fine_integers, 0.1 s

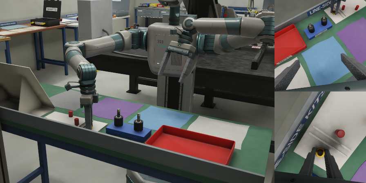R 720 -229 21, 0 0 -100, -95 -31 0, 27. L 483 86 226, 38 -24 -89, -53 -85 0, 128. Base. Camera 1837 371 645, -89 -30 -34, -32 95 1
72035,-22911,2115,25427,-18410,-27,2685,48251,8621,22576,28212,-8056,6757,12800,0,0,0

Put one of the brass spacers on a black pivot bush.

72036,-22923,2607,25439,-18421,-16,0,48249,8626,22577,28215,-8060,6758,12800,1,1,1
